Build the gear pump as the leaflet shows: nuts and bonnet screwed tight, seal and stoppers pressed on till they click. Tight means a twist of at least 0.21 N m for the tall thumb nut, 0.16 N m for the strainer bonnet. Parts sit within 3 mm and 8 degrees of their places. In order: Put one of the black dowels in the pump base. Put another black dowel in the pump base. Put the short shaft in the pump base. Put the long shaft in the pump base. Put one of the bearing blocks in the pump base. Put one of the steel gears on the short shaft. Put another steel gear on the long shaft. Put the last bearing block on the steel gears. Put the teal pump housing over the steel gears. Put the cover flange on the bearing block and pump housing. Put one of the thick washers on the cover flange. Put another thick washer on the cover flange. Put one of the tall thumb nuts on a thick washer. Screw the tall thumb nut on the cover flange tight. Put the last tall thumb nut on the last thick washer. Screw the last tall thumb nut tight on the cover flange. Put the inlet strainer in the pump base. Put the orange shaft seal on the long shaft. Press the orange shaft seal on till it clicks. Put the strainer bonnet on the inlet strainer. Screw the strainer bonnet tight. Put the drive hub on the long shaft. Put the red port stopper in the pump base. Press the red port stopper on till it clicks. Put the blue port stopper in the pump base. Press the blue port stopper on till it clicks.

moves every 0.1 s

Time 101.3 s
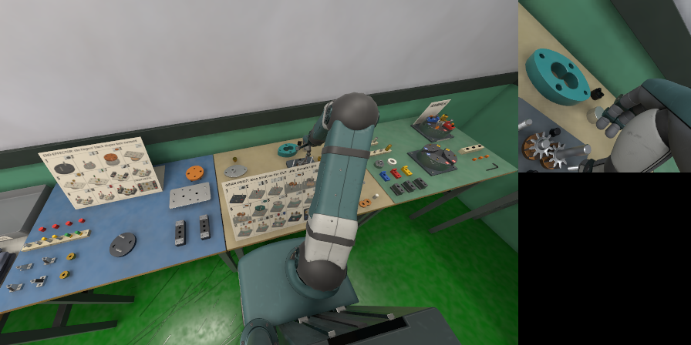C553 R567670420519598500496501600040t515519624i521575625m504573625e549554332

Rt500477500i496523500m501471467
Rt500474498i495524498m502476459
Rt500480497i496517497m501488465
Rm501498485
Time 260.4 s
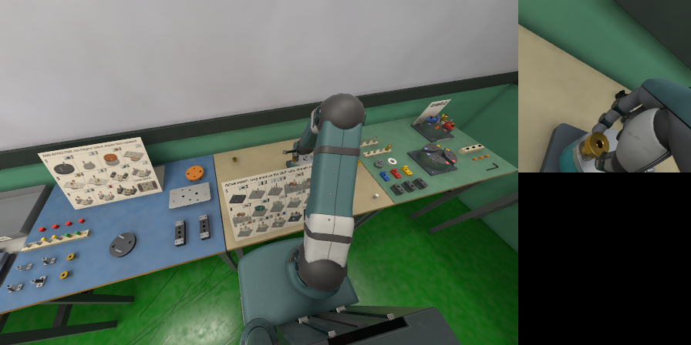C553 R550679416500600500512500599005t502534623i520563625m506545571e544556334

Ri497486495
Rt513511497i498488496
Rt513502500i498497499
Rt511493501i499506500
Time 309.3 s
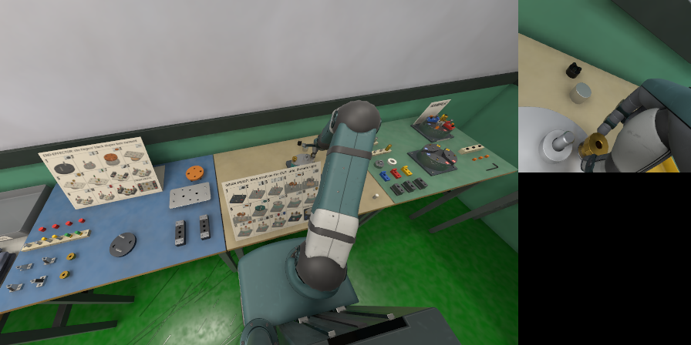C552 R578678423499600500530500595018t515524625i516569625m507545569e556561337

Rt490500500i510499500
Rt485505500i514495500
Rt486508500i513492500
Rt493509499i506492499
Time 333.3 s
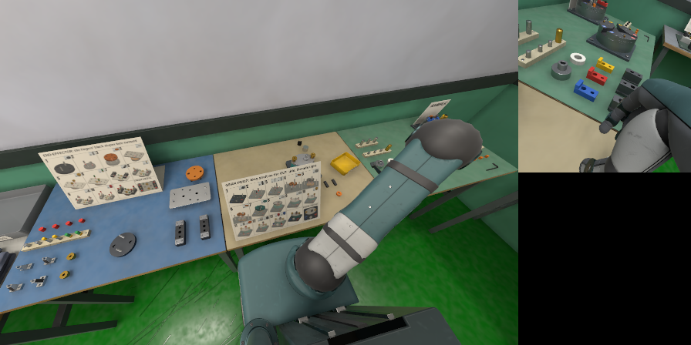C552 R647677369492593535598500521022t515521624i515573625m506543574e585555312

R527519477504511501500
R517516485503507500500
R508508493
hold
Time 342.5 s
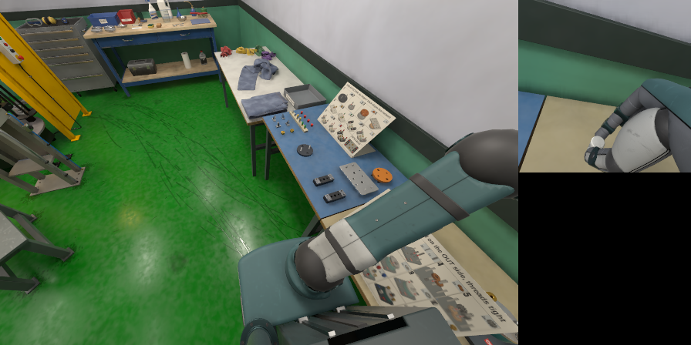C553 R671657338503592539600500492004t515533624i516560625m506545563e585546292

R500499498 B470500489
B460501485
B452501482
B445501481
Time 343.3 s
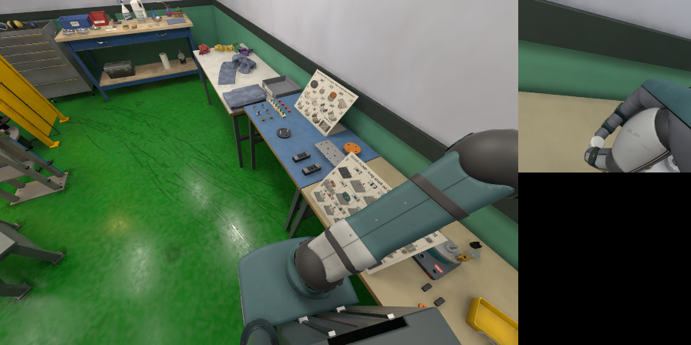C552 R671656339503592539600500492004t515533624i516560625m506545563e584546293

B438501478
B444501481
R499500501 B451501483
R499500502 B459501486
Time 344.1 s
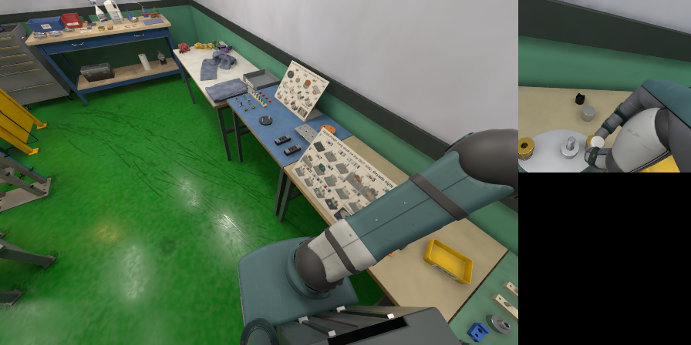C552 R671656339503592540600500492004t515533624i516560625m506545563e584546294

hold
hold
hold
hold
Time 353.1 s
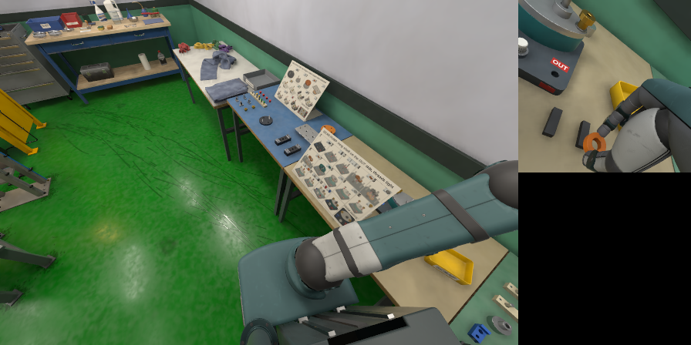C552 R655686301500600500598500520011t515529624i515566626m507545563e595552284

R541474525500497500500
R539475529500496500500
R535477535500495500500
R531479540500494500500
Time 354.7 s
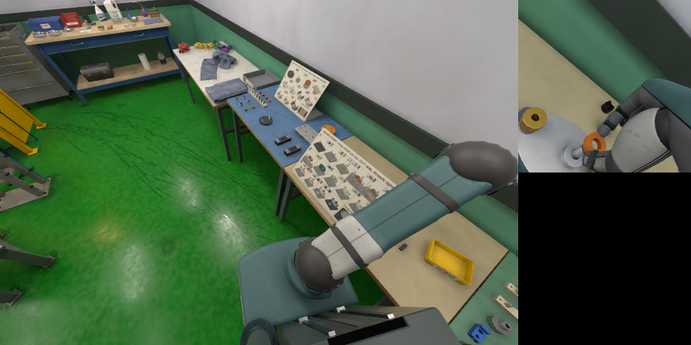C553 R680669347499600501590500543011t515529624i515566626m507545563e595559301

hold
R499500500
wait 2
Rt502512496i502488497
hold
R500503500
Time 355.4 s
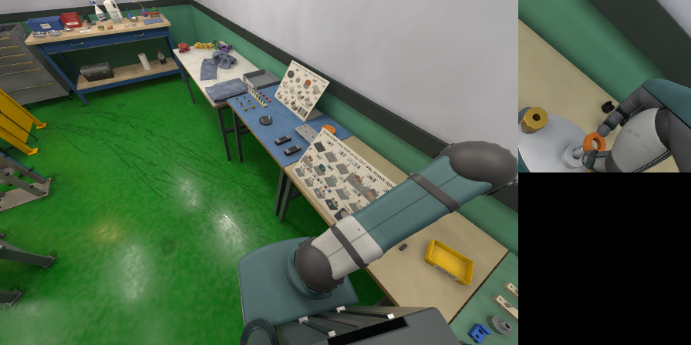C552 R680669348499600501590500543011t516529624i515566626m507545563e595559302

R500508500501501500500
R501511501
R501512500501501500500
R500514500
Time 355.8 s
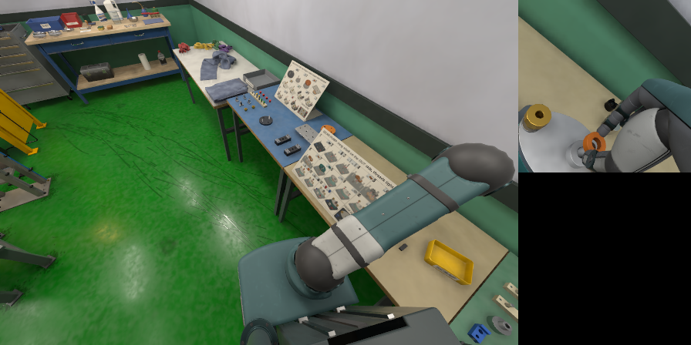C553 R680673348499600502591500542011t516529624i515566626m507545563e597561302

R499517500
R500515500
R500508500
hold
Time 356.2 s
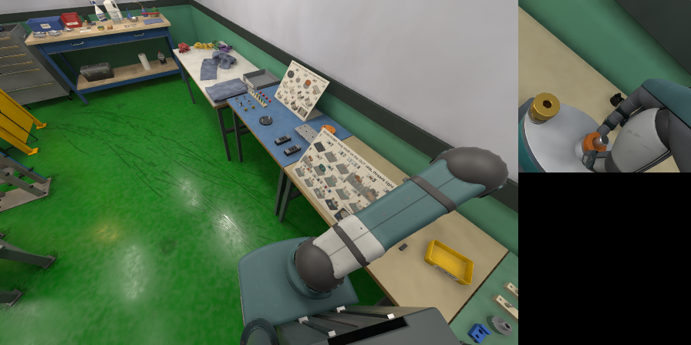C552 R680679348499600502591500542011t516529624i515566626m507545563e599565303

hold
Rt501509498i501491498
Rt500503499i500497499
Rt500499500i500501500
Rt500497500i500503500
Rt500497500i500503500
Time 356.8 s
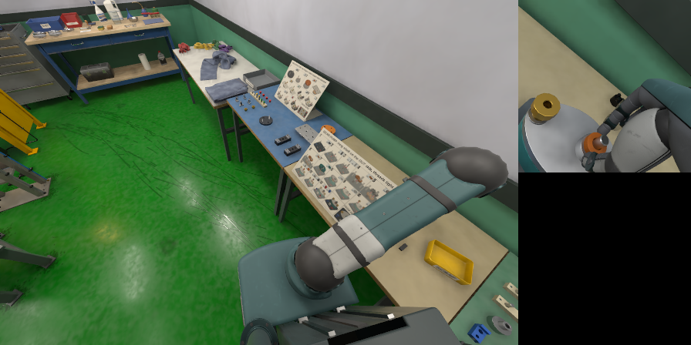C552 R680679348499600502591500542014t516527624i515568626m507545563e599565303

hold
Rm500499503
Rt500499500m500500506
R500499500m500500506
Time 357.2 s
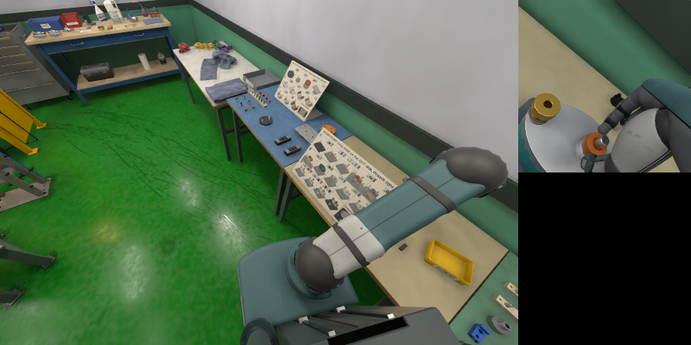C552 R680679348499600502591500542016t516525624i515570626m507544567e599565303

R500495500m500500506
R501491500t499499501m500500502
R501493500m500500502
R500497500m500500502
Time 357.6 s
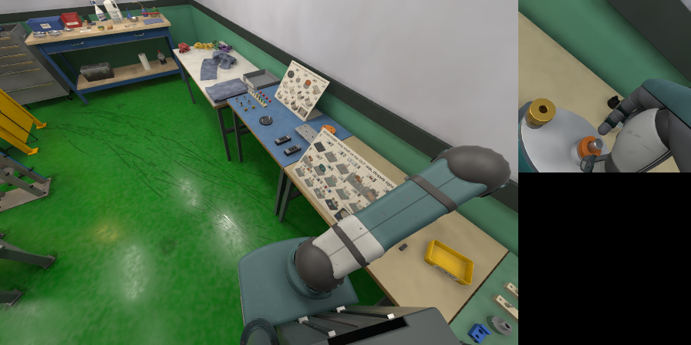C552 R680676348499600502591500542018t515524625i515570626m507544571e598563303

hold
Rm499500502
Rm499500502
Rm500500502
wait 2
R501500499
hold
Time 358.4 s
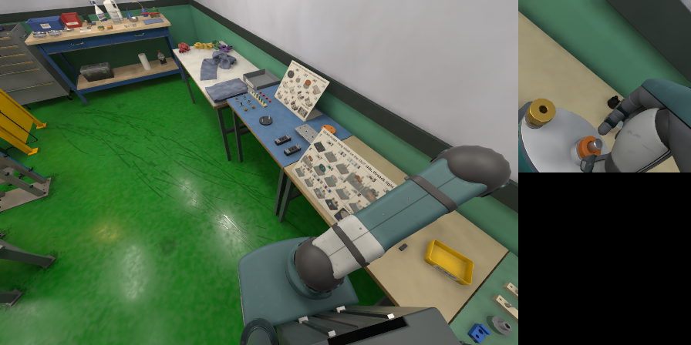C553 R680676348499600502591500542018t515524625i515570626m507544574e598563303

R500500500
hold
Rt500507500i500494500
hold
Rt500507500i500494500
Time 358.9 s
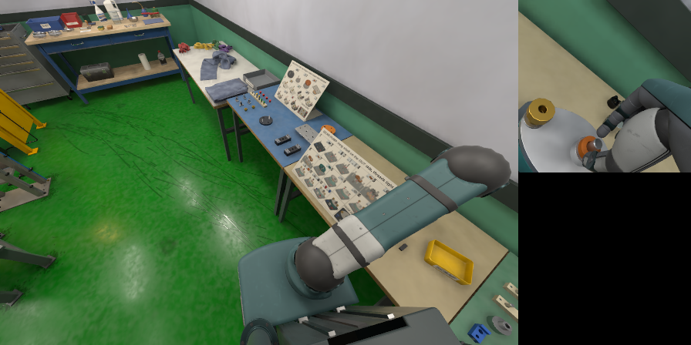C552 R680676348499600502591500542010t515530625i515565626m507544574e598563303

Rt500503499i500496499
Rt501507498i501493498m500500498
Rt500501500i500498500m499500500
R500503500
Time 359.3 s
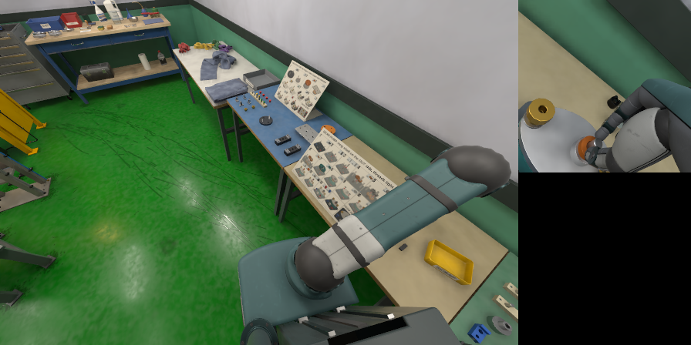C552 R680676348499600502591500542003t515533624i516561625m506544574e598563303

R500507500m500500501
R500509500
R500513500
R500514500
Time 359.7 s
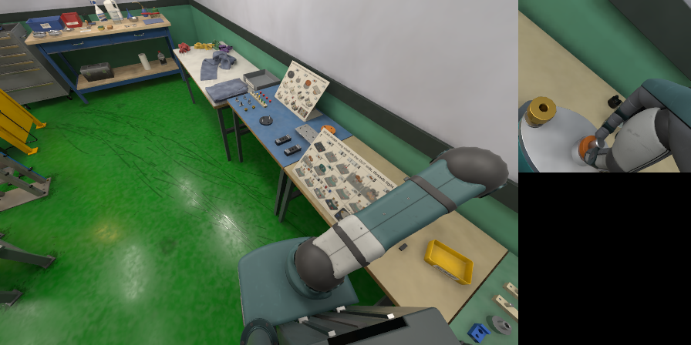C552 R681677348500600502591499541004t515533624i515561625m506544574e600564304

R499514500
R500512500t500499500
R500508500i500501500
R500503500
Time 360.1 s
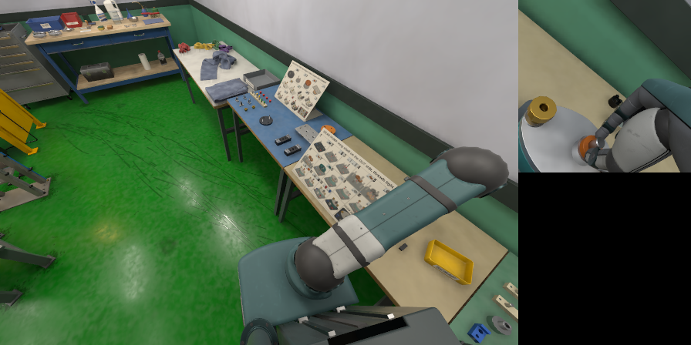C552 R681677348499600502591500541004t515533624i515561625m506544574e599564303

R500498500
R500496500
hold
hold
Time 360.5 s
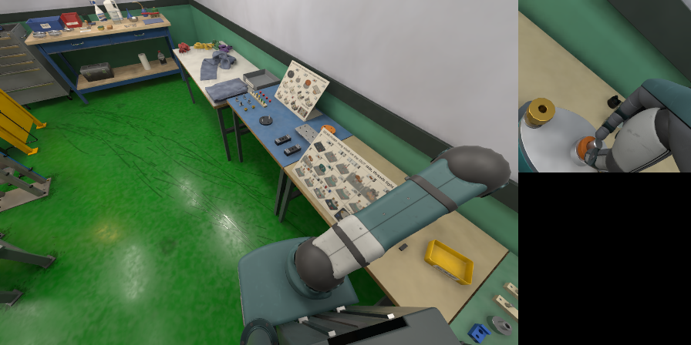C552 R680676348499600502591500541005t515532624i516562625m506544574e599563303

hold
R500490500t500494500i499506500
R502481500t500484500i499516500
R517482500500501500500i500515500
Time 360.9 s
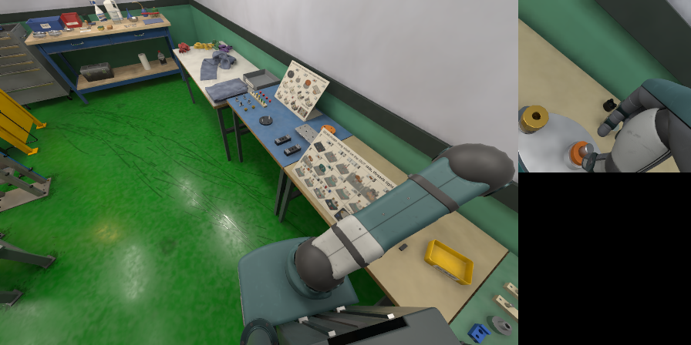C552 R682671348500600502591500541020t515523624i515571625m506544574e597561302

R534490501499502500500
R545503502
R549513501499502500500
R548520501500502499500
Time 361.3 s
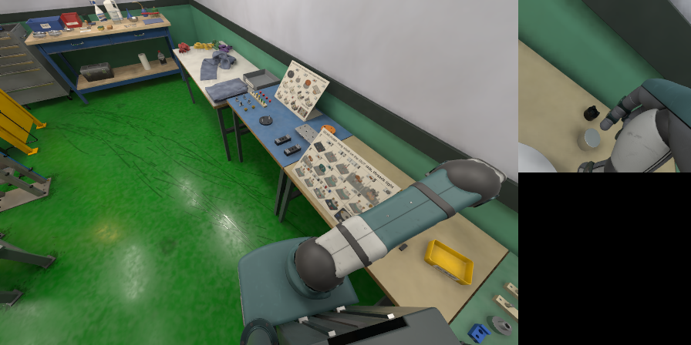C553 R701673348499600500592501539029t515516624i515578625m506544574e605573303

R546524501500502499500
R536526500
R525524500
R513514500500500498500
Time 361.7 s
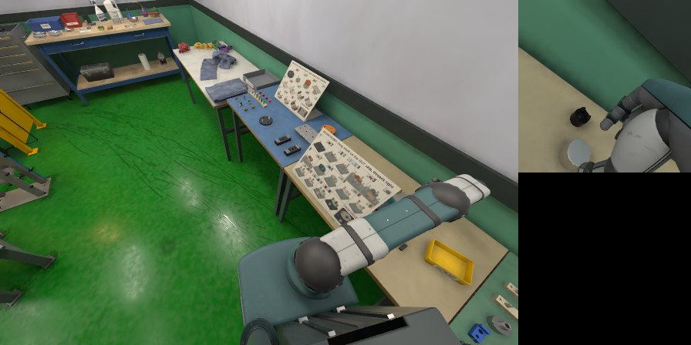C553 R715684349499600500593501537029t515516624i515578625m506544574e614596304

hold
hold
hold
R500515500
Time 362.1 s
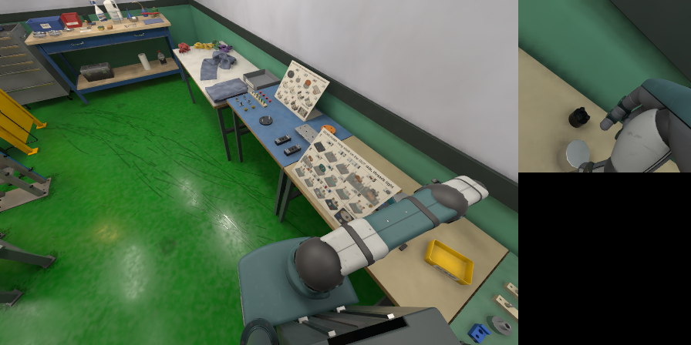C552 R715684349500600500593500537029t515516624i515578625m506544574e614598304

R500529500
R500529500
R500520500
R500510500
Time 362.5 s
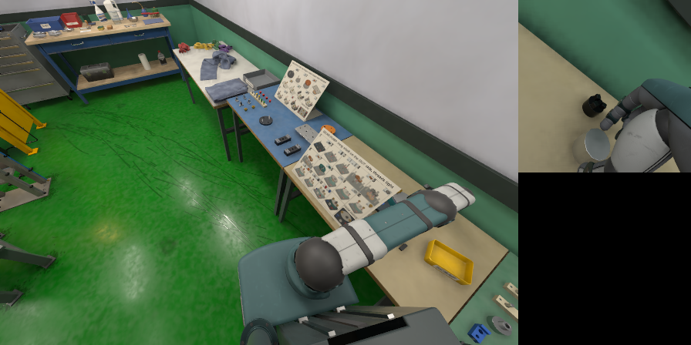C552 R715695349500600500593500537029t515516624i515578625m506544574e615606304

R500503500
hold
hold
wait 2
Rt501506500i500495500
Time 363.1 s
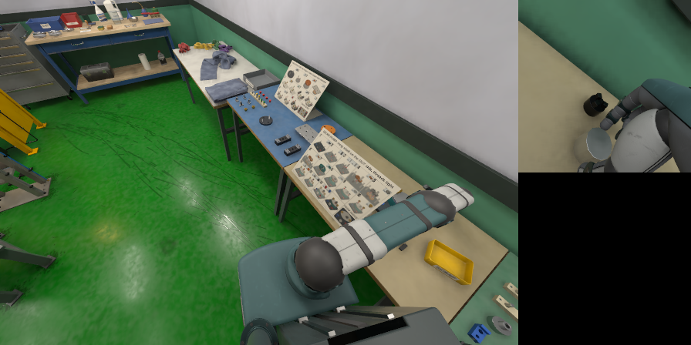C553 R715696349500600500593500537029t515516624i515577625m506544574e615606304

hold
Ri500495500
Rt500504500i500495500
Rt500503500i500495500
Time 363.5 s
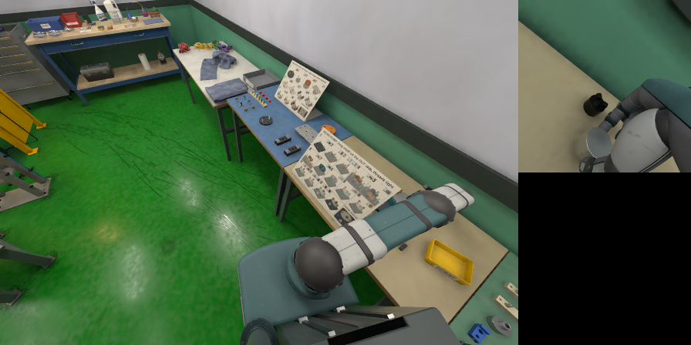C553 R715696349500600500593500537020t515522624i515571625m506544574e615606304

Rt499500500i500495500
Rt500502499i500497499
Rt501507498i501493498m500500498
Rt501513497i501490497m500500497
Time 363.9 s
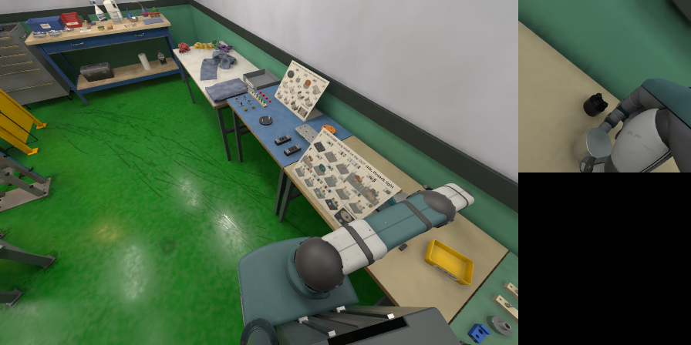C553 R715696349500600500593500537019t515523624i516569625m506544573e615606304

Rt501512498i501490498m500500497
Rm500500497
Rt500507499i500494499m500500497
Rt500503500i500496500m500500497
Ri501496499m500500497
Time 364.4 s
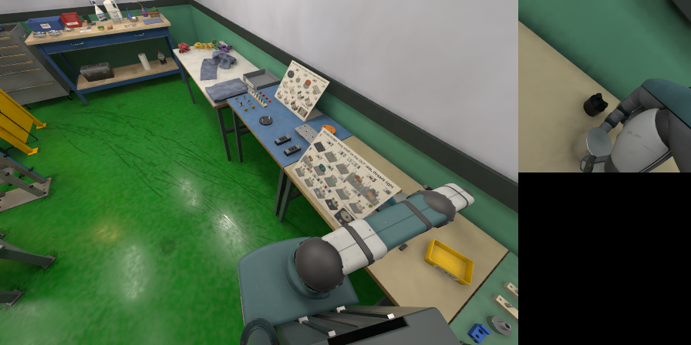C553 R715696349500600500593500537018t515523624i515570625m507544569e615606304

Rm500500497
hold
hold
hold
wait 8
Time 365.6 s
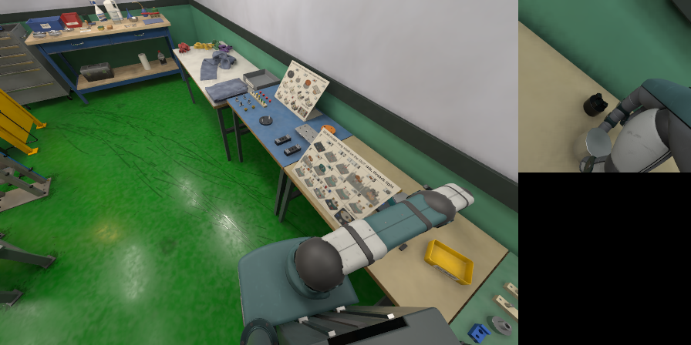C553 R715695349500600500593500537019t515522624i516570625m507544566e615606304

R500496500
R500490500
R500480500
R500473500
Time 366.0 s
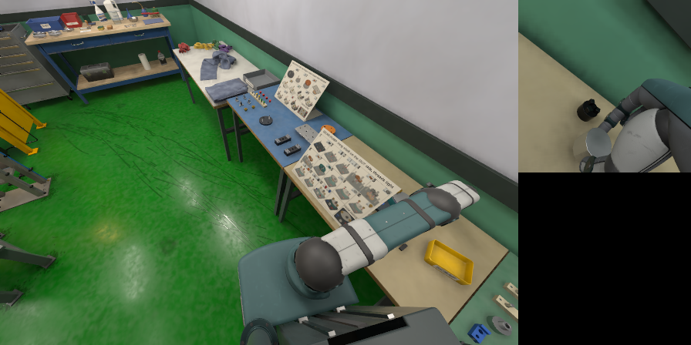C553 R715689349500600500593500537019t515522624i516570625m507544566e615603304

R500480500
hold
hold
hold
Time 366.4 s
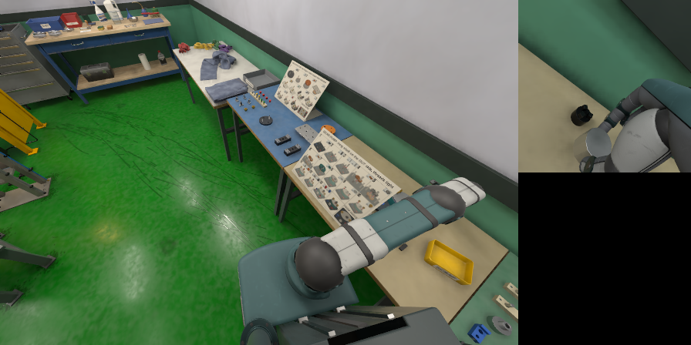C553 R715686349500600500593500537019t515522624i516570625m507544566e614599304

B500500502
B500500511
B500500527
R499499501t501505499 B500500539
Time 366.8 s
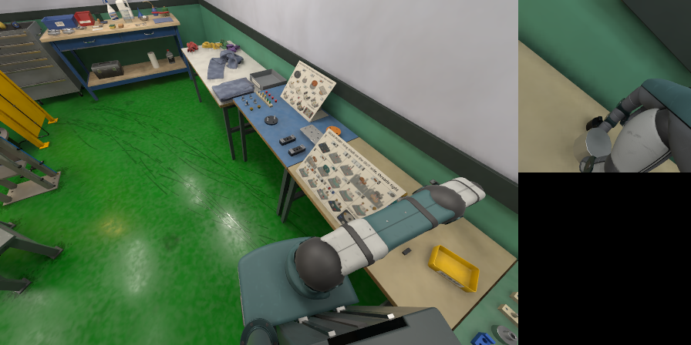C552 R715686349500600500593500537019t515522624i516570625m507544566e615599303

R499499501 B500500539
B500500526
R500500499 B498500510
R500500499 B492500501
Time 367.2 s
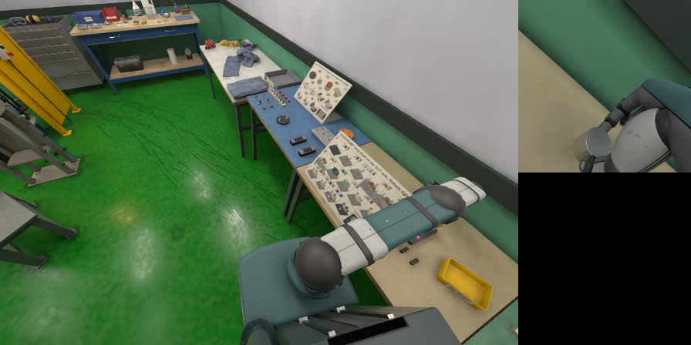C553 R715686348500600500593500537019t516523624i516570625m507544566e614599304

B483500502
B474500504
B465500506
B457500508
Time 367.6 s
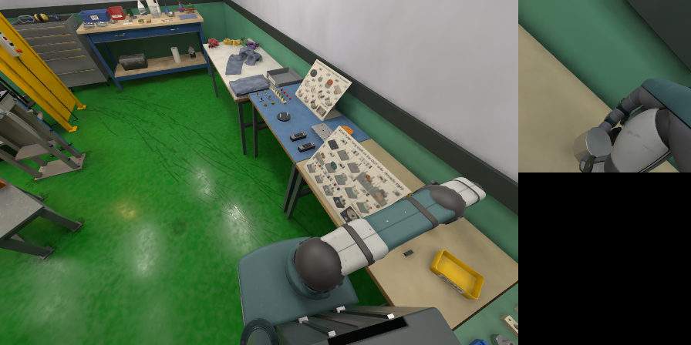C553 R715686348500600500593500537019t516523624i516570625m507544566e614599305

B450500511
B444500513
B439499515
B435499516
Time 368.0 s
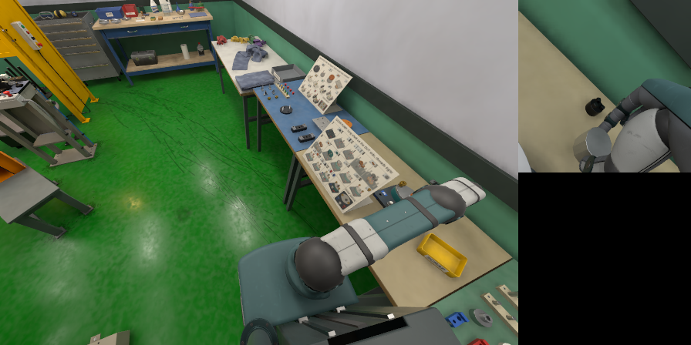C553 R715686349500600500593500537019t516523624i516570625m507544566e614599307

B433499515
B431499515
R500500500 B431499516
B434499516
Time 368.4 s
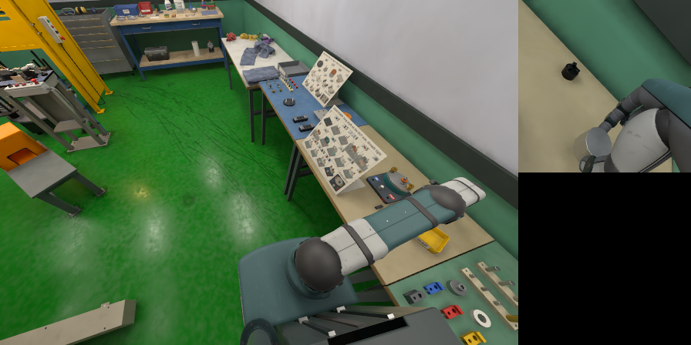C552 R715686349500600500593500537019t516523624i516570625m507544566e614599307

B437499515
B440499514
B446499513
B453500511
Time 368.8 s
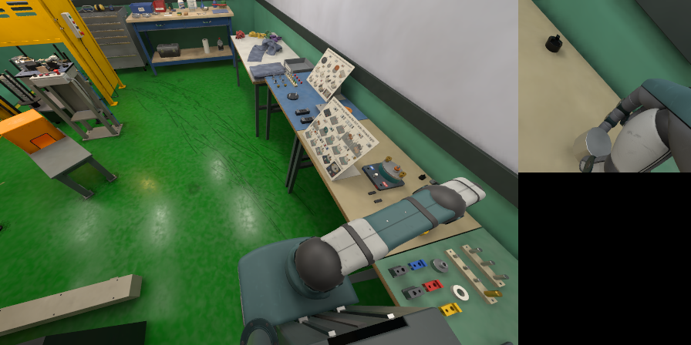C552 R715686349500600500593500537019t516523624i516570625m507544566e614599307

B460500508
B469500508
B477500507
B486500504
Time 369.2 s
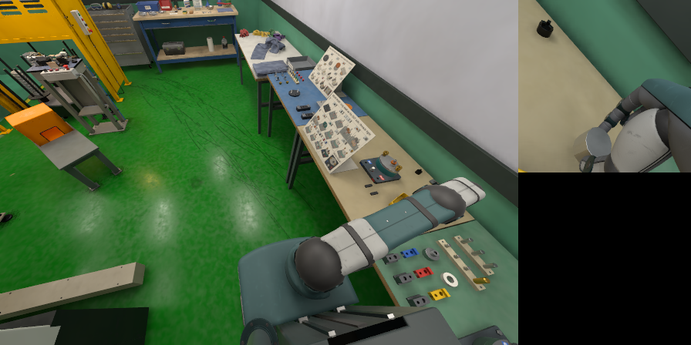C552 R715686349500600500593500537019t516523624i516570625m507544566e614599305

hold
hold
hold
hold
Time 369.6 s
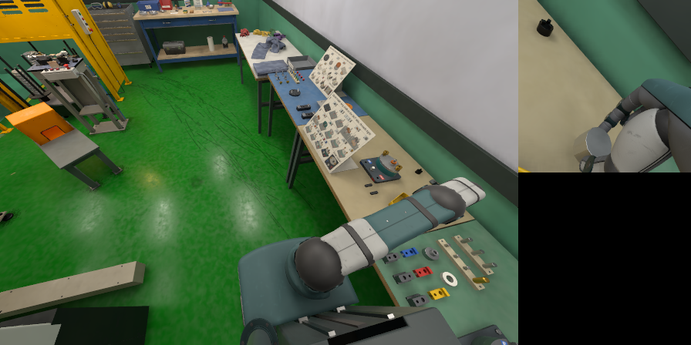C553 R715686349500600500593500537019t516523624i516570625m507544566e614599304

hold
hold
R490494512500498500500
R480487524500496500500
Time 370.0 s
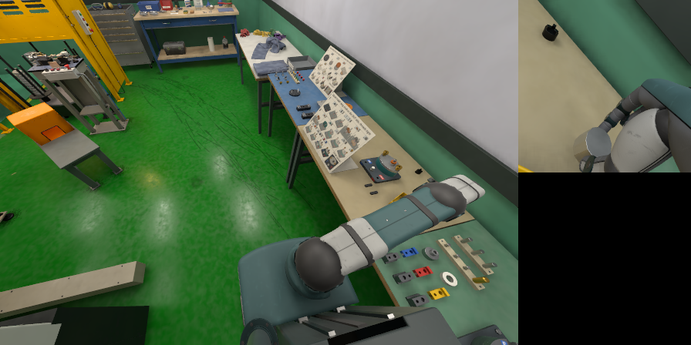C552 R712684352500600500592500539019t516523624i516570625m507544566e613597305

R473482533500494500500
R470481537500493500500
R468482539500493501500
R467483541500493501500t500506499i500495500
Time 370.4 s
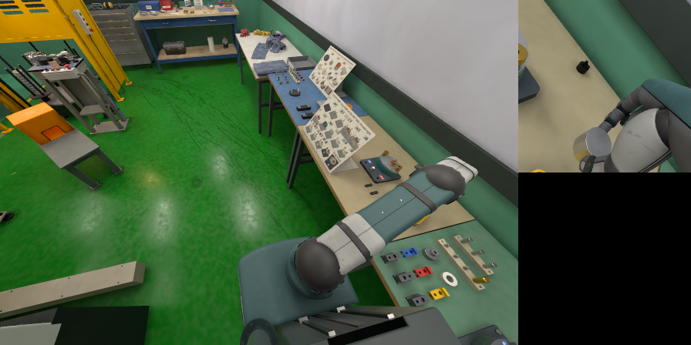C552 R699677368500600500587500549019t516523624i516570625m507544566e608587311

R466485542500492500500t500505499i500496500
R466486542500492500500
R466488542500492501500
R466490543500492501500t500504499
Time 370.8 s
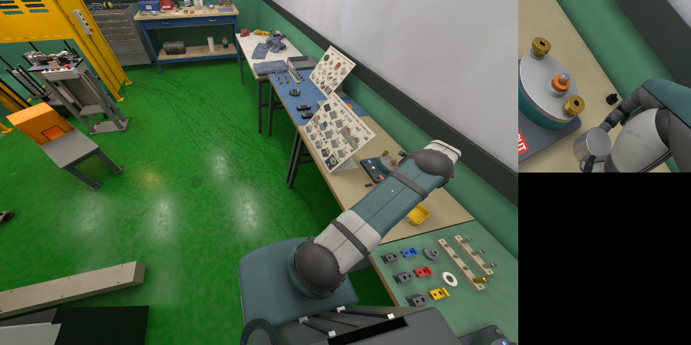C552 R685671386500600500581500559019t516523624i515571626m507544566e601581318

R466494543500492500500
R465499542500492500500
R466509541500492501500
R470519537500493501500
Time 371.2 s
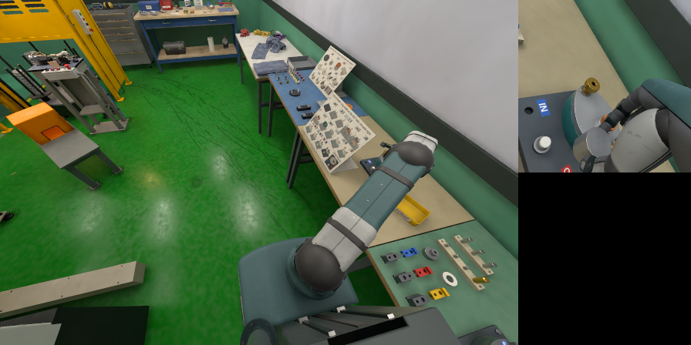C552 R671673404499600500573501568019t516523624i515571626m507544566e595581326

R479526526500495500500
R488528514t500505499i501495499
R495518505t500504499
hold
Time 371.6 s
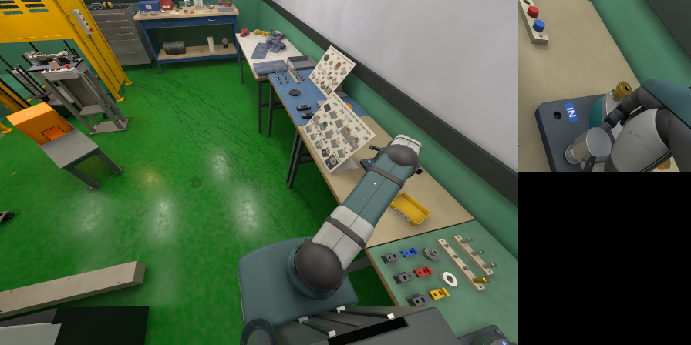C553 R666682409499600500571501571019t516523624i516570626m507544566e594589330

R499499501i500496499
R499499501500500500500
hold
R500501500
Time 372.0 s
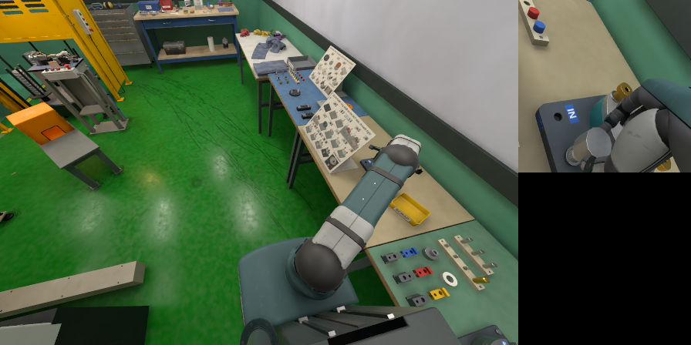C553 R666682409499600500571501571019t516523624i515570625m507544566e594589330

R500505499
R500509499
R500510500
R500510500
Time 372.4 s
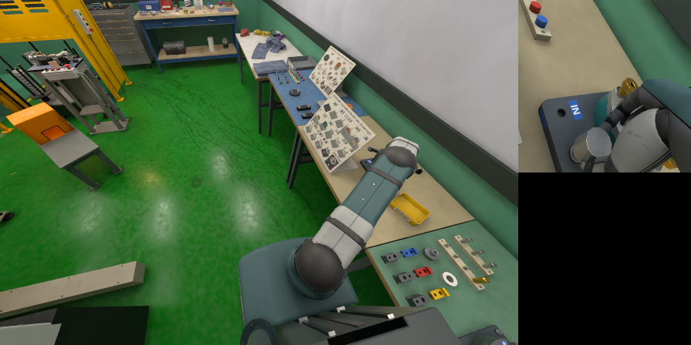C553 R666686409499600500571501571019t516523624i515570625m507544566e594591331

R500512500
R500513500
R500509500
R500503500
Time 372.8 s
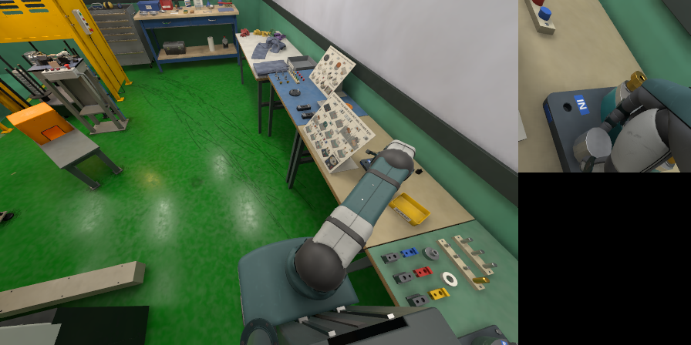C553 R666690409499600500571501571019t516523624i515570625m507544566e595594331

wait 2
R500500500
Rt500510498i501490498m500500501
Rt500500499i500500499m500500502
Rt500495500i500505500m500500503
Rt496495500i505505500m500500503
